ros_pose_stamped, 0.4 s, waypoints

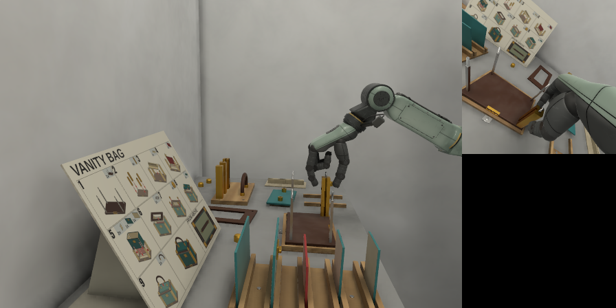R 377 294 119, 0 1 -100, 81 58 1, 22, tips 20 27 149, 20 83 150, 8 53 79, -13 49 72. Base. Camera -140 1135 373, 72 -67 -18, -68 -73 -1
pose: {position: {x: 0.3766, y: 0.2936, z: 0.1191}, orientation: {x: -0.457, y: -0.889, z: -0.006, w: 0.001}}
gripper: {position: 0.0219}
thumb: {thumb_x: 0.0197, thumb_y: 0.0269, thumb_z: 0.1485}
index: {index_x: 0.0200, index_y: 0.0833, index_z: 0.1496}
middle: {middle_x: 0.0082, middle_y: 0.0525, middle_z: 0.0792}
ring: {ring_x: -0.0134, ring_y: 0.0492, ring_z: 0.0721}
base: {forward: 0.0000, left: 0.0000, turn_left: 0.000}

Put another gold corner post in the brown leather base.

pose: {position: {x: 0.3766, y: 0.2936, z: 0.1210}, orientation: {x: -0.454, y: -0.891, z: 0.000, w: 0.003}}
gripper: {position: 0.0226}
thumb: {thumb_x: 0.0197, thumb_y: 0.0273, thumb_z: 0.1485}
index: {index_x: 0.0197, index_y: 0.0854, index_z: 0.1499}
middle: {middle_x: 0.0082, middle_y: 0.0525, middle_z: 0.0881}
ring: {ring_x: -0.0134, ring_y: 0.0487, ring_z: 0.0791}
base: {forward: 0.0004, left: 0.0000, turn_left: -0.001}
